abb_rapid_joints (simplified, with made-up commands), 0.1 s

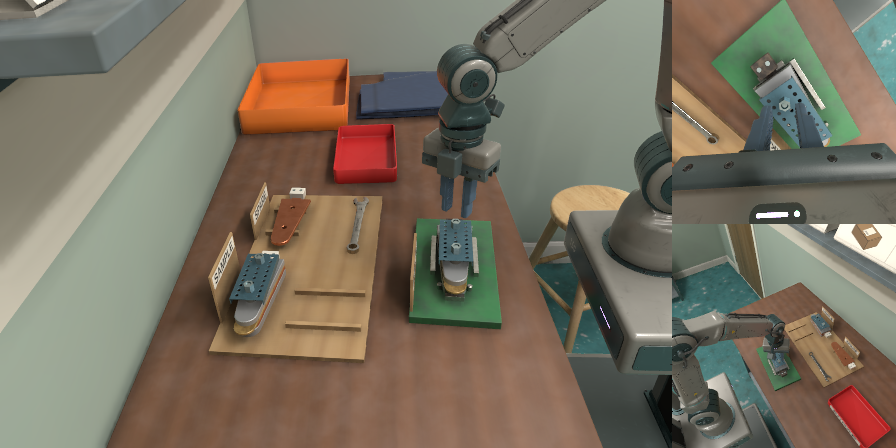R joints 12 4 22 123 -2 54 136, 421 60 110, 0 0 -100, -82 58 0, 25. Torso joints 383. Base. Camera 525 823 617, 11 -81 -58, -99 -8 -7
MoveAbsJ [11.6,3.8,21.7,122.8,-1.6,53.5,136.2], v10, fine, tool0;
g_MoveTo 25.2;
Set_torso [383.1];
Set_base [0.0,0.0,0.0];

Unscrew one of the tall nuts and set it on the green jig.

MoveAbsJ [11.5,4.0,21.8,123.2,-1.8,53.0,135.9], v20, fine, tool0;
